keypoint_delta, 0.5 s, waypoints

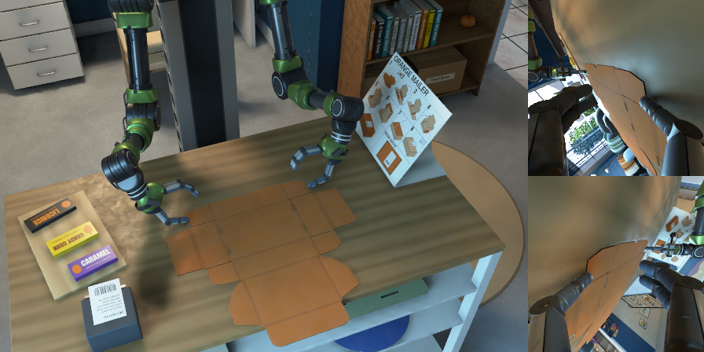R -238 1195 1112, 83 51 21, 34 -77 54, 66, tips 0 -42 146, 12 40 147, -12 41 147. L 96 1195 1234, -77 51 -38, 60 77 -19, 66, tips 0 43 146, 12 -41 147, -12 -41 147. Base. Camera 1241, -1 70 72, 100 2 0

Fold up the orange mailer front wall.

R480504521502502501503493503t500499500i500501500m500501500 L478504514495499504498497506t500500500i500500500m500500500 B500500500
